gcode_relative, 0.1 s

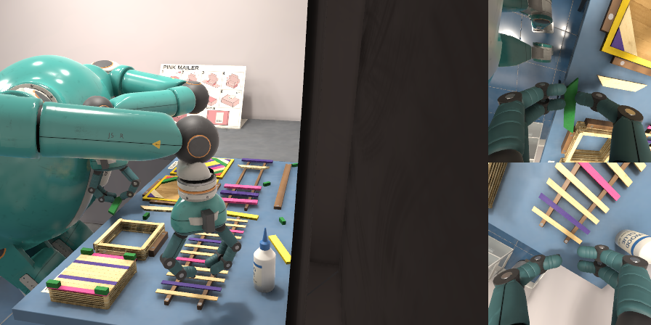R 456 -485 870, 1 1 -100, 88 47 1, 20, tips 0 -19 129, 12 18 131, -12 18 131. L 204 -121 833, 10 0 -100, 99 4 10, 12, tips 0 16 129, 12 -13 131, -12 -13 130. Base. Camera 522 -1040 1272, 1 94 -34, 100 -1 0

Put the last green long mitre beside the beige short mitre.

T1 G91 G1 X0.0 Y0.0 Z0.0 A0.0 B0.0 C0.0 S20.0
T2 G91 G1 X0.7 Y3.5 Z0.8 A-0.2 B-0.2 C1.1 S0.0
